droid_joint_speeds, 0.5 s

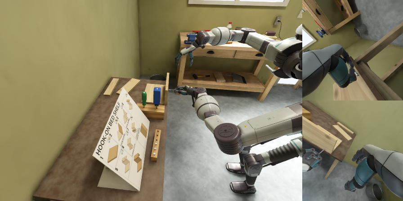R joints 114 84 -80 115 69 -61 36, 682 -470 165, 1 0 -100, 100 0 1, 90, tips 21 3 153, 30 113 155, 6 113 154. L joints 93 15 -93 98 -14 -39 -16, 753 -279 11, 98 -18 -11, 20 95 24, 0, tips 25 -46 133, 28 -68 136, 9 -56 78. Torso joints 371. Base. Camera 812 788 727, 10 -78 -62, -99 -13 1

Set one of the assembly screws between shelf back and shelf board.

[0.00, 0.00, 0.00, 0.00, 0.00, 0.00, 0.00, 0.24, 0.000, 0.000, 0.000, 0.000, 0.000, 0.000, 0.000, 0.000, 0.000, 0.00, -0.02, 0.01, -0.04, 0.01, 0.00, 0.00, 1.00, 0.000, 0.000, 0.000, 0.000, 0.000, 0.000, 0.000, 0.000, 0.000, 0.000, 0.000, 0.000, 0.000]
